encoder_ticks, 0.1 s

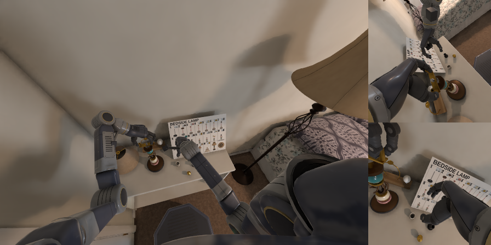R joints -17 0 -7 97 -13 -61 41, 457 -60 224, 4 21 -98, 98 -18 0, 58, tips 15 10 124, 24 83 126, 6 83 125, -10 40 66, -22 40 59. L joints 2 32 0 77 39 -106 -79, 490 116 312, 0 0 -100, -3 100 0, 64, tips 15 -9 125, 24 -82 125, 6 -93 125, -10 -43 56, -22 -41 51. Torso joints 785. Base. Camera 107 -17 901, 62 -15 -77, -23 -97 0
1856,2053,1967,3152,1898,1355,2512,58,15,10,124,24,83,126,6,83,125,-10,40,66,-22,40,59,2075,2417,2053,2925,2487,841,1152,64,15,-9,125,24,-82,125,6,-93,125,-10,-43,56,-22,-41,51,785,0,0,2048

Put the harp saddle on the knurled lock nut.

1862,2033,1973,3143,1901,1381,2490,48,15,15,124,24,81,126,6,81,125,-10,40,65,-21,39,59,2075,2417,2053,2923,2486,842,1151,50,14,-9,125,23,-82,125,6,-94,126,-11,-43,56,-21,-41,52,785,0,0,2048
